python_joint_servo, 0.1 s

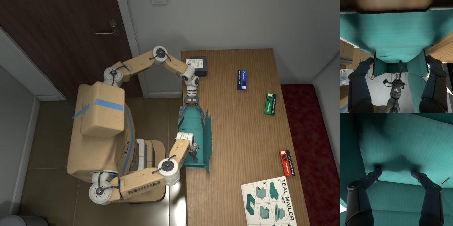R joints 93 -11 -116 65 -62 -1 73, 457 -18 19, 23 3 -97, -10 99 0, 67, tips 0 -42 146, 0 41 146. L joints 77 43 -106 69 -33 44 -53, 441 199 30, -3 -79 -62, 100 -4 0, 119, tips 0 74 143, 0 -62 148. Torso joints 465. Base. Camera 337 -390 1501, -2 39 -92, 100 -1 -3
right.servo_j([1.617, -0.200, -2.030, 1.133, -1.078, -0.020, 1.279])
right.gripper.move(0.067)
right.move_thumb(0.000, -0.042, 0.146)
right.move_index(0.000, 0.041, 0.146)
left.servo_j([1.350, 0.742, -1.857, 1.204, -0.583, 0.775, -0.922])
left.gripper.move(0.119)
left.move_thumb(0.000, 0.074, 0.143)
left.move_index(0.000, -0.062, 0.148)
torso.move(0.465)
base.move(0.000, 0.000, 0.000)

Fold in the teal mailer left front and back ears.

right.servo_j([1.595, -0.209, -2.045, 1.111, -1.065, -0.022, 1.271])
right.gripper.move(0.079)
right.move_thumb(0.000, -0.044, 0.146)
right.move_index(0.000, 0.051, 0.148)
left.servo_j([1.356, 0.744, -1.855, 1.209, -0.588, 0.775, -0.920])
left.gripper.move(0.079)
left.move_thumb(0.000, 0.054, 0.149)
left.move_index(0.000, -0.034, 0.151)
